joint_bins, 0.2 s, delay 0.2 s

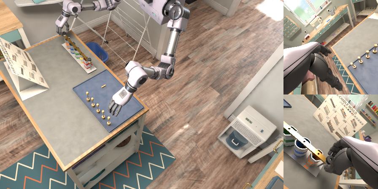R joints 12 36 90 43 -67 -13, 535 -468 131, -1 -1 -100, 98 22 -1, 34, tips 15 22 124, 23 72 125, 5 71 125, -11 40 66, -27 38 59. L joints 32 28 98 28 -92 4, 592 425 292, 0 0 -100, -100 0 0, 96, tips 15 12 123, 26 -105 124, 5 -106 125, -16 -106 122, -40 -102 103. Torso joints 784. Base. Camera 930 944 1292, -40 -42 -82, -80 59 9

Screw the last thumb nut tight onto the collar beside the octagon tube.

163 121 81 143 82 39 87 128 129 128 128 128 128 128 128 128 128 128 128 128 128 128 128 128 128 128 128 128 255 128 128 128 128 128 128 128 128 128 128 128 128 128 128 128 128 128 128 128
